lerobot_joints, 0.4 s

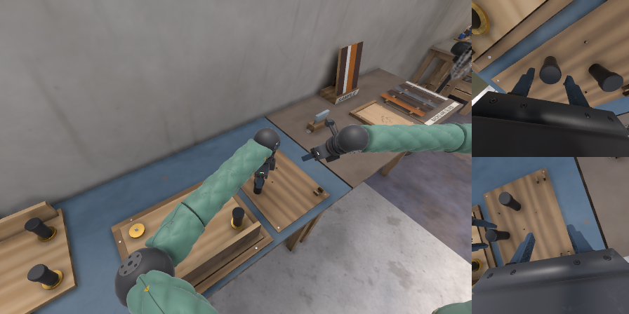R joints 47 63 -63 131 -142 81 70, 662 -296 171, 52 -5 -85, -10 -100 0, 65. L joints 61 18 -78 95 -117 95 120, 724 -95 90, 0 0 -100, 73 -68 0, 60. Torso joints 799. Base. Camera 344 297 795, 55 -39 -74, -55 -83 3
{"right_j1.pos": 46.5, "right_j2.pos": 62.8, "right_j3.pos": -62.5, "right_j4.pos": 130.6, "right_j5.pos": -142.1, "right_j6.pos": 81.1, "right_j7.pos": 69.8, "right_grip.pos": 60, "left_j1.pos": 61.5, "left_j2.pos": 18.0, "left_j3.pos": -77.5, "left_j4.pos": 95.0, "left_j5.pos": -117.1, "left_j6.pos": 94.6, "left_j7.pos": 119.7, "left_grip.pos": 55, "t1.pos": 799.4, "forward.pos": 0.0, "left.pos": 0.0, "turn_left.pos": 0.0}

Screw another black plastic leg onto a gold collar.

{"right_j1.pos": 46.5, "right_j2.pos": 62.8, "right_j3.pos": -62.5, "right_j4.pos": 130.6, "right_j5.pos": -142.1, "right_j6.pos": 81.1, "right_j7.pos": 69.8, "right_grip.pos": 60, "left_j1.pos": 60.3, "left_j2.pos": 17.9, "left_j3.pos": -78.3, "left_j4.pos": 93.9, "left_j5.pos": -118.3, "left_j6.pos": 93.0, "left_j7.pos": 119.0, "left_grip.pos": 55, "t1.pos": 799.4, "forward.pos": 0.0, "left.pos": 0.0, "turn_left.pos": 0.0}
